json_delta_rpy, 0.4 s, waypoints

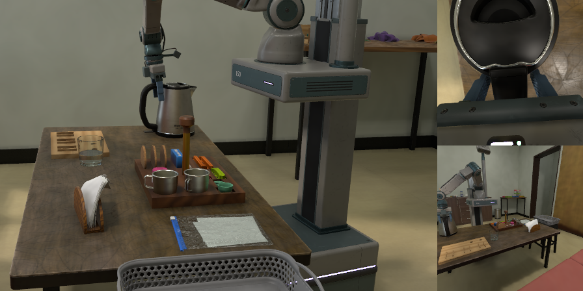R 323 -415 148, -13 1 -99, 8 100 0, 65. Base. Camera 985 1555 512, -41 -88 -26, -91 41 4

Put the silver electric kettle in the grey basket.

{"arm": {"position": {"x": -0.5, "y": 0.4, "z": -1.7}, "rotation": {"roll": 0.1, "pitch": 0.1, "yaw": 0.0}, "grip": 0.28}}
